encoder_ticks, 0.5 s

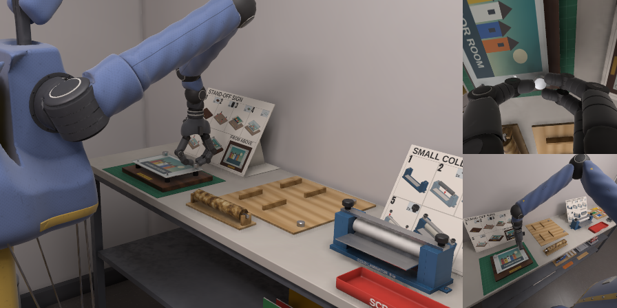R joints 117 5 -127 102 -52 20 -161, 714 87 63, 0 0 -100, 97 -24 0, 12, tips 0 -20 158, 15 16 160, -15 14 160. Torso joints 694. Camera -678 -1639 766, 64 71 -29, 74 -67 1
3380,2110,606,3209,1457,2273,211,12,0,-20,158,15,16,160,-15,14,160,694

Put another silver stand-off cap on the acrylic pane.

3356,2126,640,3206,1418,2257,432,0,0,-13,155,15,9,157,-15,11,159,694
